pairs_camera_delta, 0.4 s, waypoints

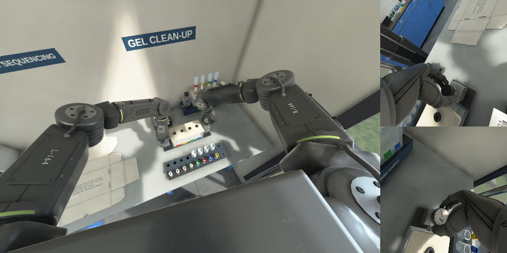R 103 -32 765, -28 54 79, 96 12 25, 39, tips 14 12 105, 20 63 106, 5 64 105, -9 36 47, -18 35 42. L -151 53 707, 2 30 95, 7 -95 30, 27, tips 13 -18 105, 20 -57 106, 6 -57 105, -9 -36 47, -18 -35 43. Base. Head -14 56. Camera 1533, 0 -56 -83

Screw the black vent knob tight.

R: position x=-1 y=-1 z=+1 rotation rx=-0.1 ry=-20.5 rz=-30.7 grip=+7 thumb thumb_x=-1 thumb_y=-4 thumb_z=+0 index index_x=+0 index_y=+4 index_z=+0 middle middle_x=+0 middle_y=+4 middle_z=+0 ring ring_x=+0 ring_y=+0 ring_z=+0 little little_x=+0 little_y=+0 little_z=+0 | L: position x=+0 y=+0 z=+0 rotation rx=+0.3 ry=-20.1 rz=-30.8 grip=+6 thumb thumb_x=+0 thumb_y=+2 thumb_z=+0 index index_x=+0 index_y=-4 index_z=+0 middle middle_x=+0 middle_y=-4 middle_z=+0 ring ring_x=+0 ring_y=+1 ring_z=+0 little little_x=+0 little_y=+0 little_z=+0 | base forward=+0 left=+0 turn_left=+0.0
